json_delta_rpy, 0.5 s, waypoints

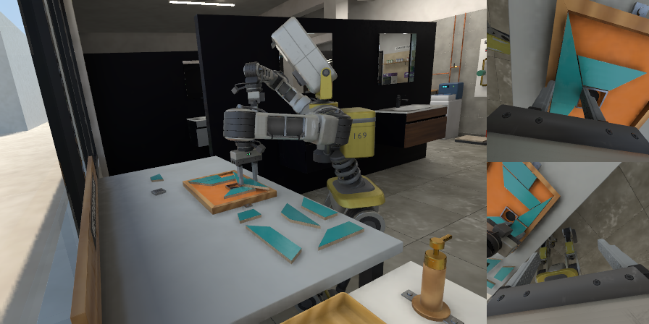R 300 -160 244, 0 0 -100, 0 -100 0, 110. L 337 50 39, 0 0 -100, 85 53 0, 49. Base. Camera 245 1093 386, 10 -96 -25, -99 -8 -8

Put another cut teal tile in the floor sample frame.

{"right": {"position": {"x": 0.6, "y": -0.5, "z": -0.1}}, "left": {"position": {"x": 0.0, "y": 0.3, "z": -4.8}, "grip": 0.37}, "base": {"forward": 0.3, "left": -0.1, "turn_left": 0.0}}
